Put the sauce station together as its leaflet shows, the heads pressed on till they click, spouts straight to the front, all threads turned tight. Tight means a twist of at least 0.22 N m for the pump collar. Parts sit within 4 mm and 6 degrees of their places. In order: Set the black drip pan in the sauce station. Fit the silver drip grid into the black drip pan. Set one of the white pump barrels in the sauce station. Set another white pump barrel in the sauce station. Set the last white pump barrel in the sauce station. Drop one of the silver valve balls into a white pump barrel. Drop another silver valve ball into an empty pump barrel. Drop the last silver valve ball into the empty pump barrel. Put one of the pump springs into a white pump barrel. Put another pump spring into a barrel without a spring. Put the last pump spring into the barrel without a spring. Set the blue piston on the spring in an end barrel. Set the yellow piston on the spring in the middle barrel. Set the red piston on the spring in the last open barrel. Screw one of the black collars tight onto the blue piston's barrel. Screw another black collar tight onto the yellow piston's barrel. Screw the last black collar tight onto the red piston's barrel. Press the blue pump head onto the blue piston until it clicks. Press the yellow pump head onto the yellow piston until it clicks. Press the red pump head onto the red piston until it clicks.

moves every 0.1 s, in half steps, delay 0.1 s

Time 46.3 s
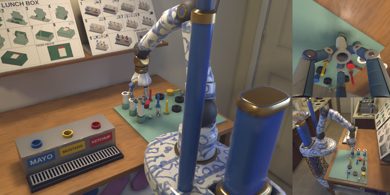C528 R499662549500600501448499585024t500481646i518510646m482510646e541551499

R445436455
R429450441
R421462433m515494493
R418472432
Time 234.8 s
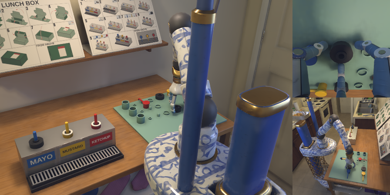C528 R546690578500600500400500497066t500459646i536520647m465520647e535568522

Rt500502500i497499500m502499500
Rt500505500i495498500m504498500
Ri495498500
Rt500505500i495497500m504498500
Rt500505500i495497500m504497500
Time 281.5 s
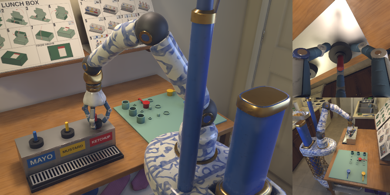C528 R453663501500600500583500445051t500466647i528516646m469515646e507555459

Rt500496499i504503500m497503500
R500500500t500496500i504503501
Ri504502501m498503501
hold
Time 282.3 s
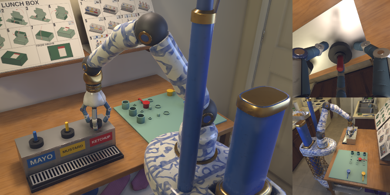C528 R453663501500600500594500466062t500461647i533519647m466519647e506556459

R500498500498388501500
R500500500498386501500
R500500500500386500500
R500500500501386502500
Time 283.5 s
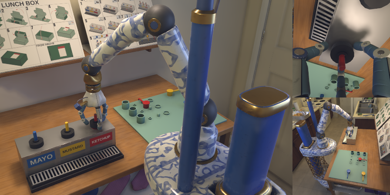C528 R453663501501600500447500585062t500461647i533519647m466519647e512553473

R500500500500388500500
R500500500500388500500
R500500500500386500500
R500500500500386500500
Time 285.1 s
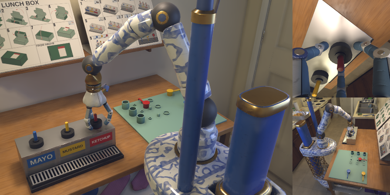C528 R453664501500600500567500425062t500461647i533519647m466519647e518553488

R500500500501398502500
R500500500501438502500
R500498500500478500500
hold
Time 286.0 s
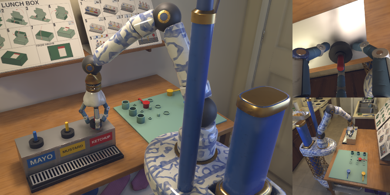C528 R453663501500600499597500475054t500465647i531518647m469518647e519555493

Rt500505500i496498500m505497500
Rt500500499i496498500m505497500
Rt500499500i496497500m501500500
Rt500504499i497498499m504498498
Rt500509498i494497498m508496497
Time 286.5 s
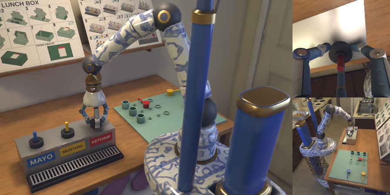C528 R453663501500600499597500475047t500467647i527515647m473516647e519555493

Rt500512497i490494496m512493495
R502500499500510500500i489494496
R502500499500550500500m512493496
R502500499500590500500
R502500499500610500500m511492496
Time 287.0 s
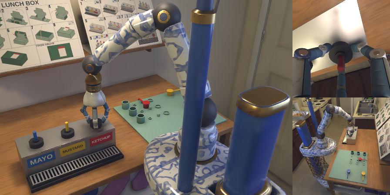C528 R453663501499600500588500453046t500468647i526515646m474516646e519554492

R501500502499614498500
R501500502499614498500
R503500501500614500500
R503500501500614500500
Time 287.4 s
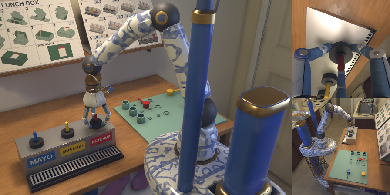C528 R452664501499600500525500403046t500468647i526515646m473515647e518553487

R503500501499614498500
R503500501499614498500
R503500501500614500500
R503502501500614500500
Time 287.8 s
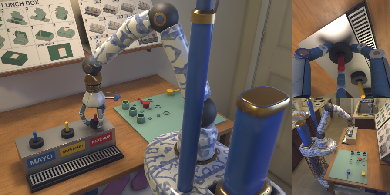C528 R452664501499600500446500416046t500469647i525516646m473516647e516553483

R503502501499614498500
R503500501499612498500i491492496
R503502501499614498500
R503502501500614500500
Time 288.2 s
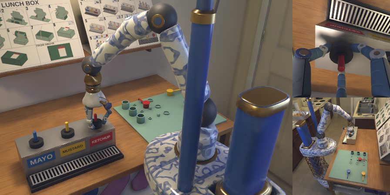C528 R452664501500600501402500483046t500469646i526516646m474517647e515553480

R503502501500614500500
R504502499499614498500
R504502499499614498500
R503502501500612500500i489493496m510489496
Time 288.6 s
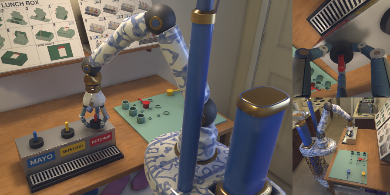C528 R452664501500600500421500562046t500470646i527516646m475517646e513553476

R502502499500612500500
R502502499499614498500e489502476
R503502501499614498500i487493495
R503502501500614500500
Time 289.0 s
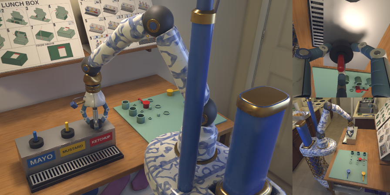C528 R452664501501600500492500600045t500469647i527515646m475516646e512553472

R503502501500612500500
R502502499500612500500i488495496m509490496
R502502499501614497500
R502502499501614497500
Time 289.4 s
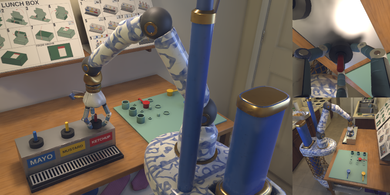C528 R453664501500600499568500574045t500468647i527515646m474515646e510553468

R502502499500614500500
R503502501500614500500
R503502501499614498500
R503502501501614497500e485510467
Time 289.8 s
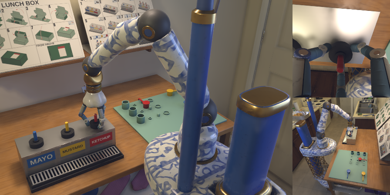C528 R453664501500600499600500500045t500468647i526515646m474514646e508554464

R503502501502602499500e480514456
R501502502502564499500
R501502502
Ri491494497m512493496
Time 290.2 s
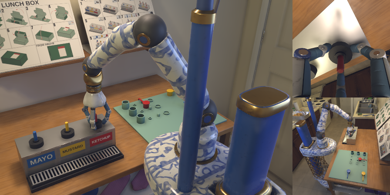C528 R453664501499600500583500444046t500468647i525515646m472514647e505556457

hold
Rt500507498i494496498m509495497
Rt500502499i498499499m502498499e496504493
Rt500499500i500501500m499500500
Rt500499500i501501500m499500500
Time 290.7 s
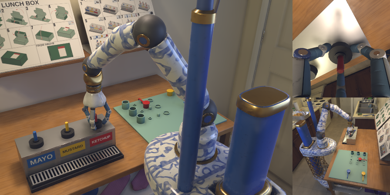C528 R453664501499600500583500444047t500467647i525516646m472515647e505557457

Rt500498500i502501500m499501500
Rt500498500i503501500m498501500
Rt500494500i506503500m495504500
Rt500496500i506503500
Rm498503500
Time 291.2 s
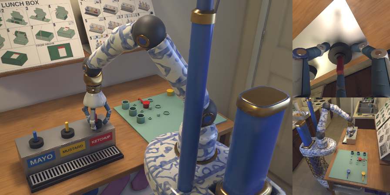C528 R453664501500600500583500444055t500463647i529518646m468516647e505557456

hold
R500500500500490500500e497502495
R500500500500454500500i501500501e501500502
R499500498500416500500
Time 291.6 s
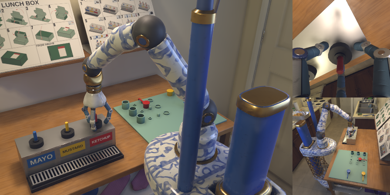C528 R453664501500600500584500447062t500461647i533520646m466519647e504557456

R500498500498396501500
R500498500498392501500
R500498500500394500500
R500500500500394500500
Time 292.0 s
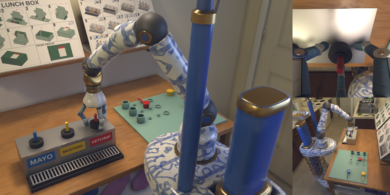C528 R453664501500600499599500512062t500461647i534520647m466519647e506556461

R500500500500394500500
R500498500498392501500
R500498500498394501500
R500500500501394502500
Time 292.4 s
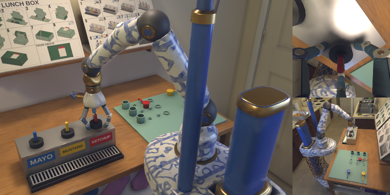C528 R453664501501600500562500578062t500461647i534520647m466519647e508554466

R500500500501394502500
R502498499500394500500
R502500499500394500500
R500500500500392500500
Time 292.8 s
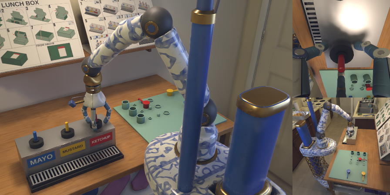C528 R453664501501600500489500599062t500461647i534520647m466519647e511553470

R500500500500394500500
R500498500500394500500
R500500500500394500500
R500500500500394500500
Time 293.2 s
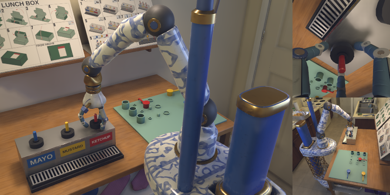C528 R453664501500600501422500563062t500461647i534520647m466519647e512553474

R500500500500394500500
R500498500500394500500
R501498502500394500500
R500500500500392500500
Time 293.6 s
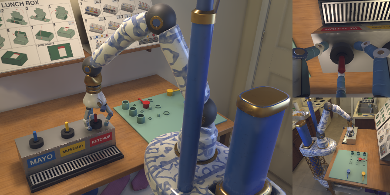C528 R453664501500600501400500491062t500461647i534520647m466519647e514553477

R500500500500392500500
R500500500500392500500
R500500500500394500500e503500512
R500500500500394500500
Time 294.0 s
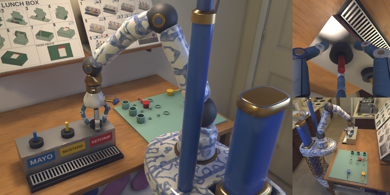C528 R453664501499600500436500423062t500461647i534520647m466519647e515553481

R500498500500394500500
R501498502500394500500
R502500499500392500500
R502500499501394502500
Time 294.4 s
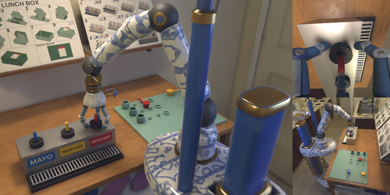C528 R453664501500600500508500400062t500461647i534520647m466519647e516553485

R500500500501392502500
R500500500500392500500
R500500500500394500500
R500498500500404500500
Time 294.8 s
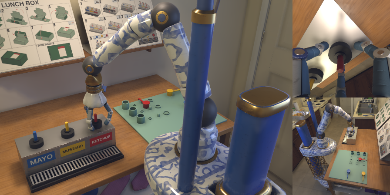C528 R453664501500600500576500436062t500461647i534520647m466519647e518554489

R500498500500442500500
R500500500500480500500
hold
hold
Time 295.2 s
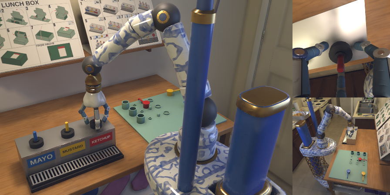C528 R453664501500600500597500475062t500461647i534520647m466519647e519554492

Rt500504500i497498500m503498500
Rt500505500i495497500m505498500
Rt500505500m505498500
Rt500505500i495497500m505497500
Rt500505500i495497500m504497500
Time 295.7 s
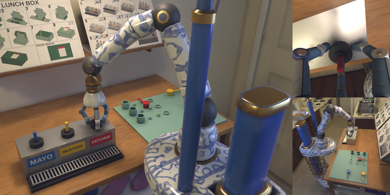C528 R453664501500600500597500475053t500465647i530518647m470517647e519554492

Rt500500499i495497500m504497500
Ri499499500m502499500
Rt500506498i494496498m505497498
Rt500512498i489494496m510494496
Rt500515496i485492494m514492494
R500498500500510500500t500513496
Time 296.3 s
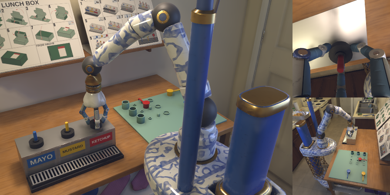C528 R453664501500600500597500475045t500468647i526515647m474515646e519554492

R500500500500548500500i486491494
R502500499500588500500
R503500501500608500500
R501500502498610501500
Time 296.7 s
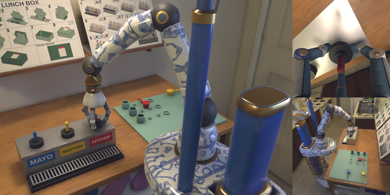C528 R453664501500600500578500437045t500468646i526515647m474515646e518554490

R501500502500610500500
R503500501499612498500
R503500501499612498500
R503500501499612498500
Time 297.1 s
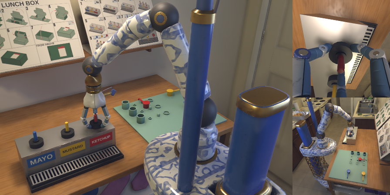C528 R452664501499600500508500400045t500469646i525515646m474515646e517553486

R503500501500610500500
R503500501500610500500
R503500501500612500500
R503500501499610498500
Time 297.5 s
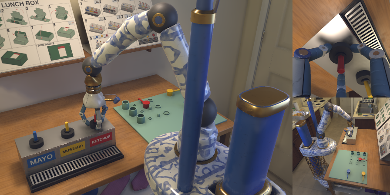C528 R452665501499600501434500425045t500469646i525516646m473516646e516553482

R503500501499610498500
R503500501500610500500
R503500501500610500500t500510497i487489494m514490494
R503500501500612500500
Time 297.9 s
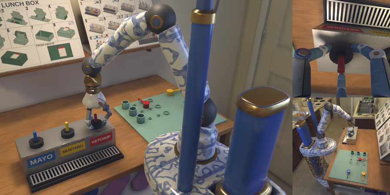C528 R452665501500600501400500496045t500470646i526517647m474516646e514553478

R503500501499610498500
R504500499500610500500
R504500499500612500500
R504500499500612500500
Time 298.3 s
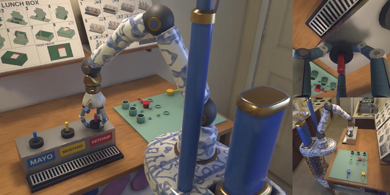C528 R452665501500600501428500569045t500469646i527516647m475516646e512553475

R504500499499612498500
R504500499499610498500
R502500499500610500500i485491494m512489495
R502500499500610500500
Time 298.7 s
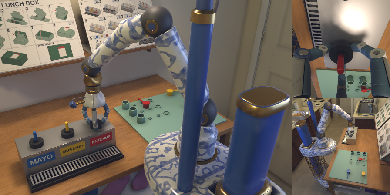C528 R452665501501600500501500600045t500469646i527515647m475516646e511553472

R502500499500610500500e489504473
R502502499501610497500
R502500499501610497500
R503500501500610500500
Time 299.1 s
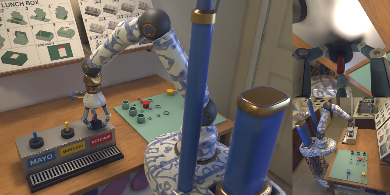C528 R453665501501600499573500569045t500469646i527515646m475515646e509554467

R503502501500612500500
R503502501502612499500
R500502500501612497500
R501502502499600498500i484494494m511490495
